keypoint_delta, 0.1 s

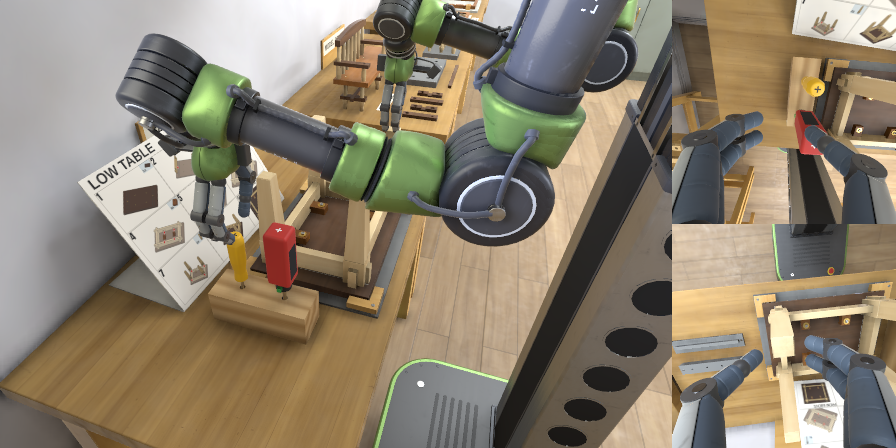R 128 398 886, -2 100 -6, -32 -6 -94, 46, tips 0 -32 145, 12 31 147, -12 31 147. L -150 381 499, 0 100 0, 33 0 94, 45, tips 0 32 145, 12 -31 147, -12 -31 147. Base. Camera 1413, 0 61 79, 100 0 0

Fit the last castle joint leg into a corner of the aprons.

R498484501496500499500502507t500500500i500500500m500501500 L500500500501500504498500496t500499500i500500500m500500500 B500500500
